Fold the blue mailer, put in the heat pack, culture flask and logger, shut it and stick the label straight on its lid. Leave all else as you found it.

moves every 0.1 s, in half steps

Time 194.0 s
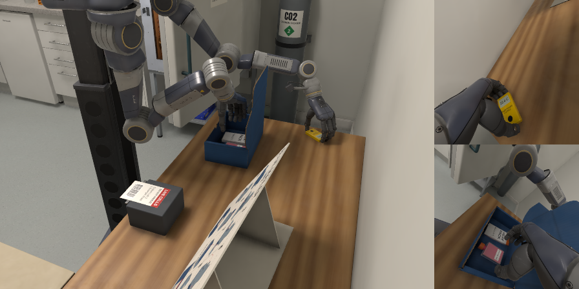C534 R511643500502600496542503591061t515509624i521584625m504585626r487585622l472587609e442636484 L595672529497600499450500586071t515497624i521410626m504410625r488410621l473414609e511614571

Li500507500m500504500
Lt500487500m500505500r500502500
Li500508500
hold
Lr500502500
hold
L492478510
L483442525500498500500
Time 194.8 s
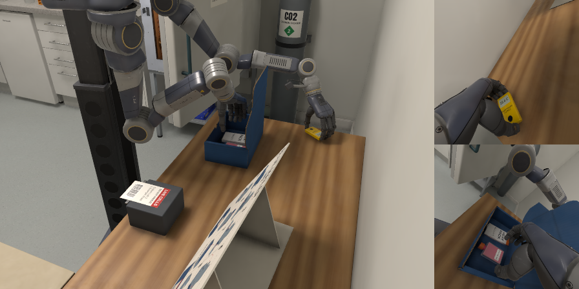C534 R511643500502600496542503591061t515509624i521584625m504585626r487585622l472587609e442636484 L594669530497600499449500586070t515496624i521410625m504411625r487411621l473413609e511615571

L468430544500496500500
L451442562500494500500
L440454571500492500500
L438460573500492500500
L438462571500492502500
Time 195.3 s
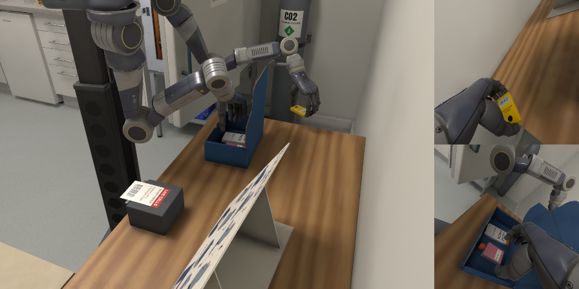C534 R511643500502600496542503591061t515509624i521584625m504585626r487585622l472587609e442636484 L580654548498600498444501583070t515496624i521410625m504411625r487411621l473413609e497625579

L434464569500492502500
L429468564500488502500
L421472558500484502500
L413478550500482502500
L408484541500478502500
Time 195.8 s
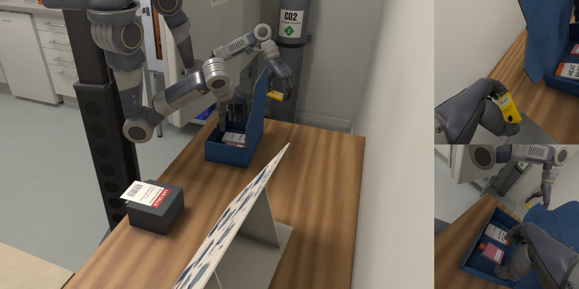C534 R511643500502600496542503591061t515509624i521584625m504585626r487585622l472587609e442636485 L559647563498600497433501574070t515496624i521410625m504411625r487411621l473413609e481633582

L402490533500474502500
L401494525502472502500
L401496509502468502500
L403496483500462502500
L410498457500456502500
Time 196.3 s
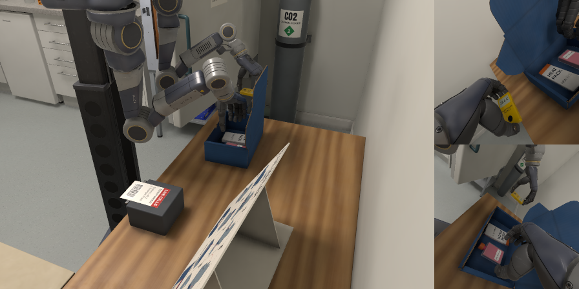C534 R511643500502600496542503591061t515509624i521584625m504585626r487585622l472587609e442636485 L532645565498600497413500548070t515496624i521410625m504411625r487411621l473413609e451636576

L423500436502454500500
L447498441500464500500
L475496471
hold
hold
